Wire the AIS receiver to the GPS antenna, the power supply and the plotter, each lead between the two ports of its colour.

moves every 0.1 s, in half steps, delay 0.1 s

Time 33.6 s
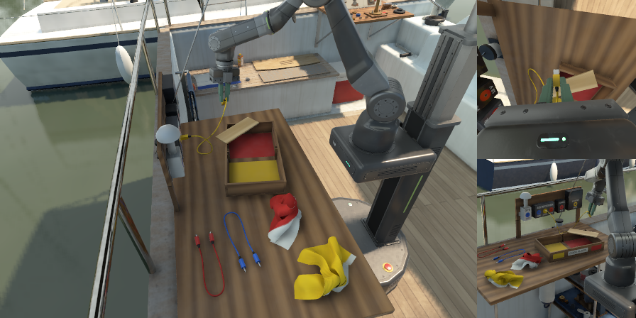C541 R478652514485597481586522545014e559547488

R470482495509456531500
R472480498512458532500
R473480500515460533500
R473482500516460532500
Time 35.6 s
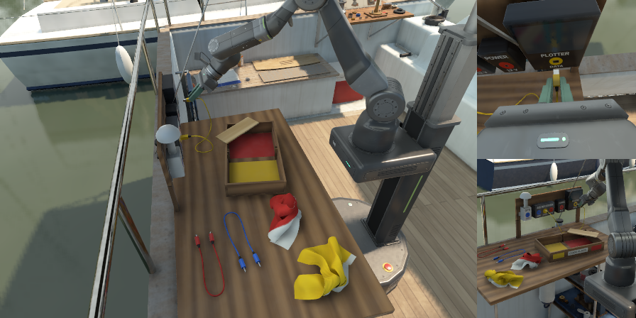C541 R445650515428568487482500598014e554552491

R502498499
hold
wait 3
R499498498
R496498497
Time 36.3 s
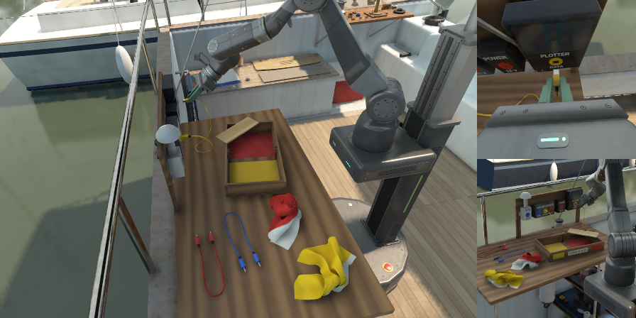C541 R445650515428568487482500598014e554552491

R492498497
R492498497502500499500
R492498497
R491498496
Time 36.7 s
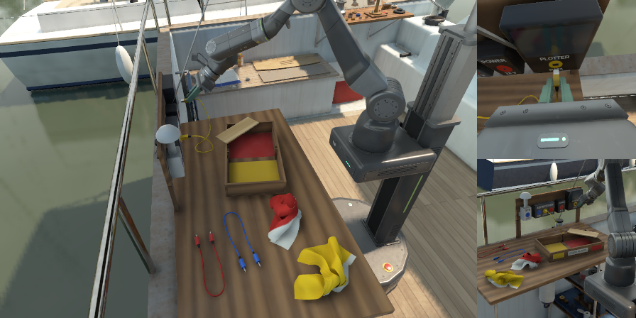C541 R442650515429569487482499598014e552553490

R489498497
R491498496
R492496497
R492496497
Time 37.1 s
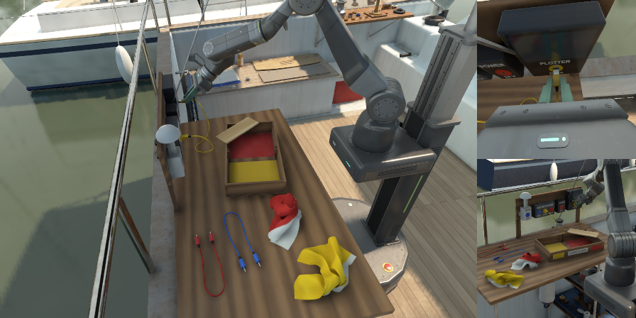C541 R440650515429569487482499598014e551554490

R491498496
R489498497
R489498497
R487498496
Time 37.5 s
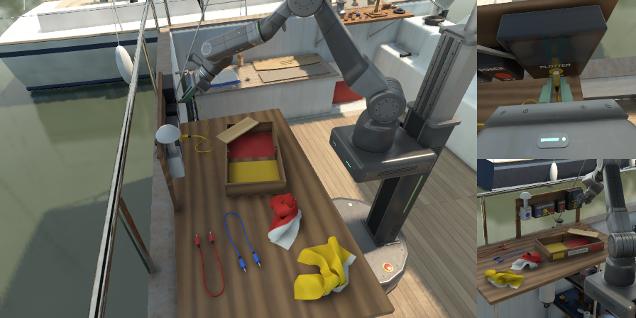C541 R438650514429569487481499598014e550555490

R485498497
R482498496
R479498495
R475498495
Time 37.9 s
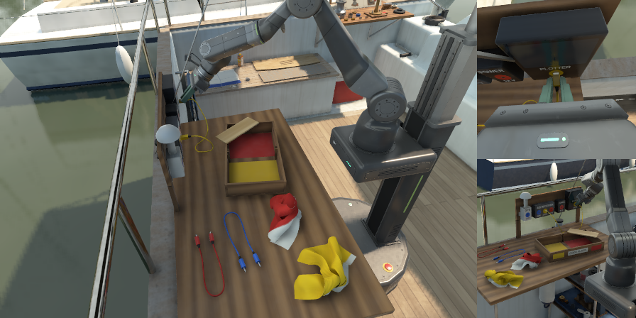C541 R437650514430570487481500598014e549556490

R475498495
R499500498500500500500
R499500498501500502500
hold
